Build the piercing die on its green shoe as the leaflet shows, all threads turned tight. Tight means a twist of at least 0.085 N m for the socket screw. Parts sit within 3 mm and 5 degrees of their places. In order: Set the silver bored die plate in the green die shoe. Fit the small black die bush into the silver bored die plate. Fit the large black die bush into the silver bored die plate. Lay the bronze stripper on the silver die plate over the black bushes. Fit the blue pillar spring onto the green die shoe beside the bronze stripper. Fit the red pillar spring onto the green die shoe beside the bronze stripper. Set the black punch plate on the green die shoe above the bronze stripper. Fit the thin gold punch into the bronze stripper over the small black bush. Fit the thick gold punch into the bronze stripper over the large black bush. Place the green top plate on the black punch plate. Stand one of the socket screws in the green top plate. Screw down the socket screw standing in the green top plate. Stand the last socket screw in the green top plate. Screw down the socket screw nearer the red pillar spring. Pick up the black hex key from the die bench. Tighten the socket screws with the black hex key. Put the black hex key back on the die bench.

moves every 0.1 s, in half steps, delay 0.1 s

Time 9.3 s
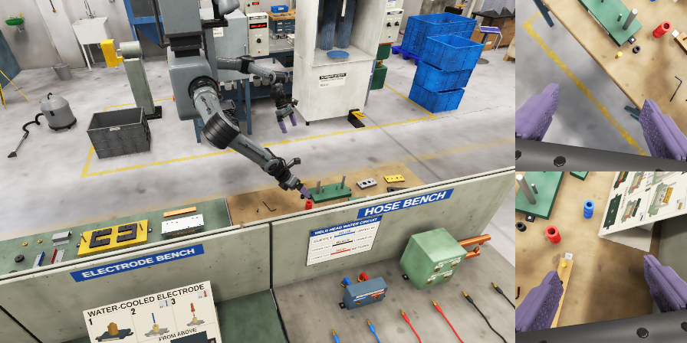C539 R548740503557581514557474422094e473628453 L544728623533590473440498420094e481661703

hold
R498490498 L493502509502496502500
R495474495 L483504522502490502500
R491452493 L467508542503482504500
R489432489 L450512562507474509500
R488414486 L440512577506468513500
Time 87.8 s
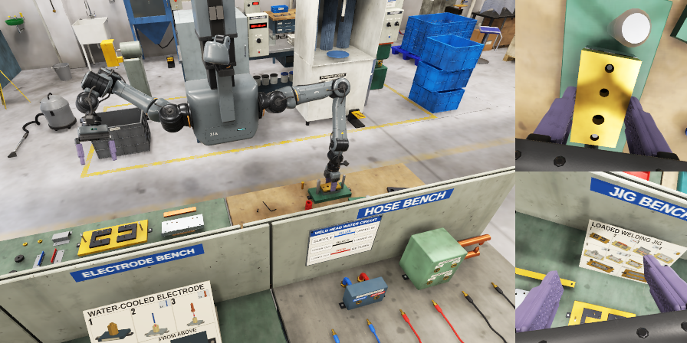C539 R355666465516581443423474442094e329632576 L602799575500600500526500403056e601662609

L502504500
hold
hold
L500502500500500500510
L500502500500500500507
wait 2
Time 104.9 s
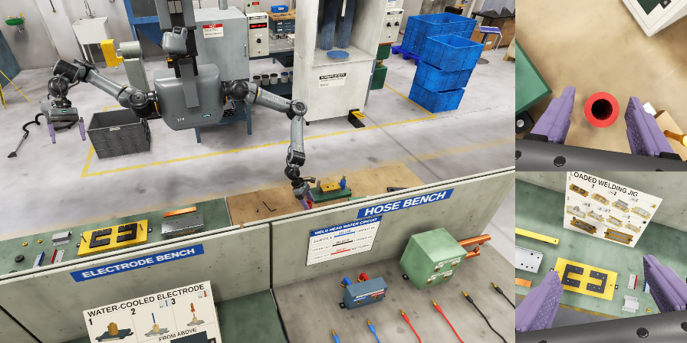C539 R309666502516581443423474441094e282632613 L568801541546584473450500413059e552699624

hold
L500500500500500500460
L500500500500500500460
L500500500500500500460
hold
L500500500500500500460
L500500500500500500460
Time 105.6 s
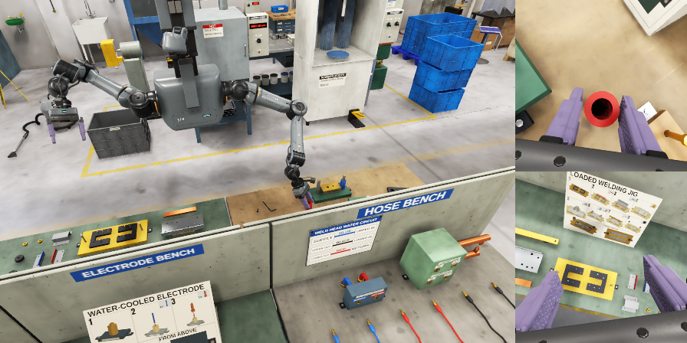C539 R309666502516581443423474441094e282632613 L568801541546584473450500413035e552699624

L500500500500500500490
L500500500500500500490
L500500500500500500490
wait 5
L500484500
L500464500
L504436500500494500500
L505414505500490500500
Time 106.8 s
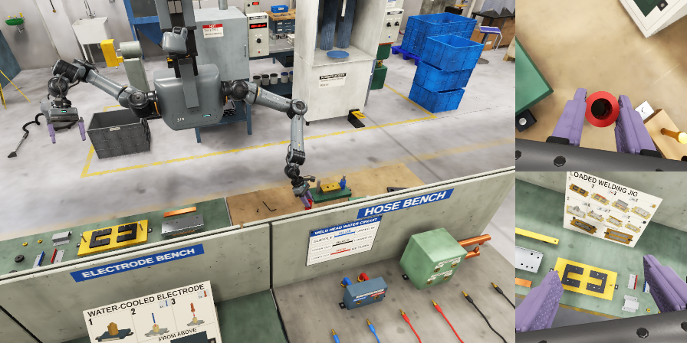C539 R309666502516581443423474441094e282632613 L568795541546585474451500413035e553695625

L507398509500488500500
L512394516500488500500
L521398529500486500500
L527406544500486500500
L538432565502486500500
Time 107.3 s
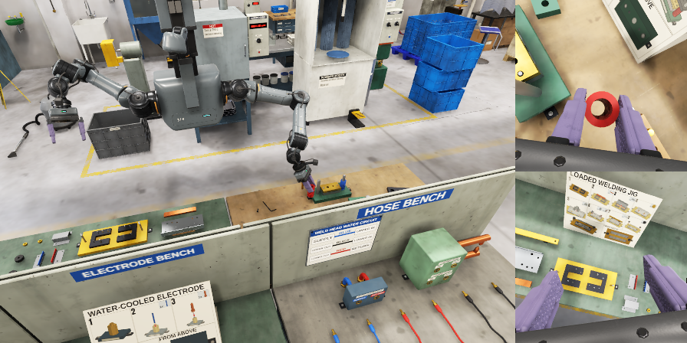C539 R309666502516581443423474441094e282632613 L571769546549585478461499408035e556681631

L548462581502486500500
L552490587500488500500
L546508580500490498500
L533518557500492498500
L518522531500494500500
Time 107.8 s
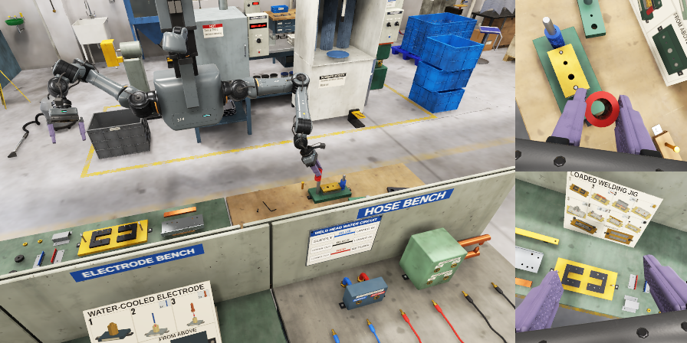C539 R309666502516581443423474441094e282632613 L583763567552584485471500404035e556664642

L508516513
hold
hold
hold
L498506500
L498516502
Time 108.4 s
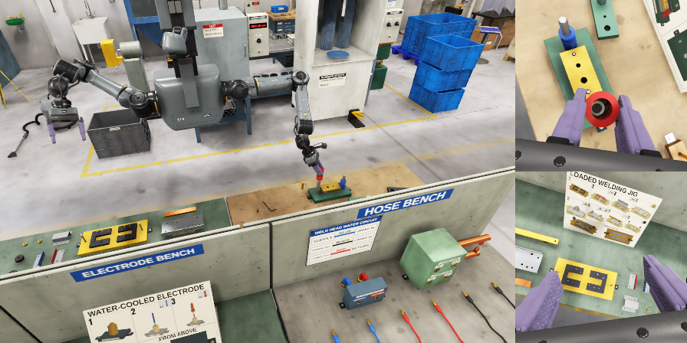C539 R309666502516581443423474441094e282632613 L585766570552584486473500404035e556665642

L500520502
L500520500
L500530498
L500542500
L500548500
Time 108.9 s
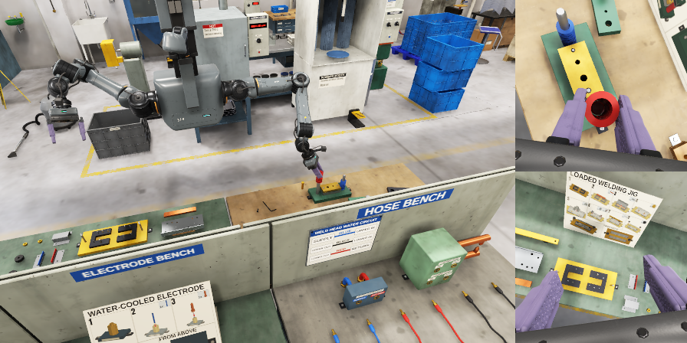C539 R309666502516581443423474441094e282632613 L585774570552585486473500404035e556669640

L500550500
L500550500
L498550500
L498548500
L500544500
